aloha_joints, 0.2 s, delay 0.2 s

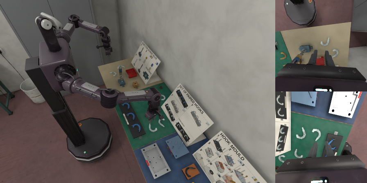R joints 88 52 -106 53 -75 9 -14, 551 -478 177, 0 0 -100, -95 -30 0, 26. L joints 109 61 -116 109 -79 6 125, 447 302 252, 0 1 -100, 19 98 1, 26. Torso joints 846. Base. Camera 205 -1024 1207, 26 62 -74, 92 -39 0
[1.905, 1.067, -2.022, 1.894, -1.376, 0.097, 2.180, 0.24, 1.529, 0.904, -1.847, 0.933, -1.305, 0.159, -0.249, 0.23, 0.846, 0.000, 0.000, 0.000]

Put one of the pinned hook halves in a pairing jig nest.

[1.921, 1.070, -2.020, 1.899, -1.389, 0.107, 2.180, 0.24, 1.545, 0.904, -1.853, 0.935, -1.315, 0.162, -0.250, 0.23, 0.803, 0.000, 0.000, 0.000]
